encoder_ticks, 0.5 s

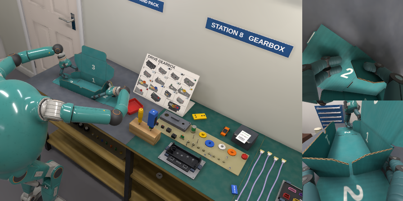R joints 69 70 -43 82 141 -60 7, 573 -181 29, 8 90 -42, 100 -9 1, 126, tips 0 -90 135, 12 79 142, -12 79 143. L joints 93 51 -49 83 -96 84 -4, 610 105 21, 9 -32 -94, 59 -75 30, 46, tips 0 32 130, 12 -31 131, -12 -30 131. Torso joints 360. Base. Camera -694 -1099 1273, 71 29 -64, 44 -89 9
2831,2847,1559,2981,3654,1361,2124,126,0,-90,135,12,79,142,-12,79,143,3107,2626,1494,2997,957,3007,2005,46,0,32,130,12,-31,131,-12,-30,131,360,0,0,2048

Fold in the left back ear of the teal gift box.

2832,2844,1556,2978,3653,1358,2125,126,0,-79,142,12,66,147,-12,70,146,3133,2648,1415,3150,798,3009,1945,45,0,31,129,12,-31,131,-12,-31,131,360,0,0,2048
